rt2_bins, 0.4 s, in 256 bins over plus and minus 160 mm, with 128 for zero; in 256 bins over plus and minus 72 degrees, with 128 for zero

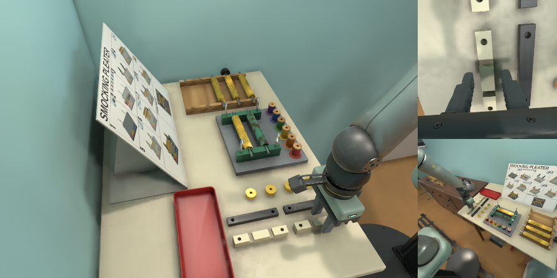R 454 6 32, 0 0 -100, 0 -100 0, 34. Camera 761 275 612, -15 -69 -71, -98 22 -1

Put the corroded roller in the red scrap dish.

0 136 85 170 128 128 88 175
